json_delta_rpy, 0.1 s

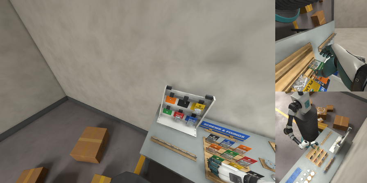R 421 -318 70, 67 0 -74, -20 96 -18, 59, tips 15 10 124, 21 84 125, 4 84 125, -13 85 122, -27 86 109. Base. Camera 68 32 751, 72 35 -60, 43 -90 0

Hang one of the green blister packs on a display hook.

{"arm": {"position": {"x": 8.5, "y": 0.3, "z": -9.7}, "grip": 0.62}}
